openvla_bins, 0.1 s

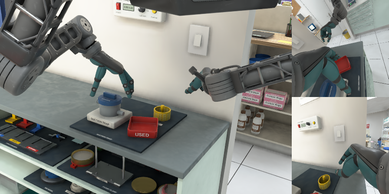R 149 -33 1121, -49 38 79, 49 -63 61, 10, tips 15 29 125, 15 65 126, 6 43 74, -10 40 66. L -111 -11 1073, -4 93 37, -100 -2 -7, 96, tips 15 12 123, 21 -106 124, 4 -106 125, -13 -107 122. Base. Camera 1422, 4 -92 -38

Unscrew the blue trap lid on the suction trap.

128 128 128 128 128 128 28 128 128 128 128 128 128 128 128 128 128 128 128 128 128 128 128 128 128 255 128 128 128 128 128 128 128 128 128 128 128 128 145 135 117
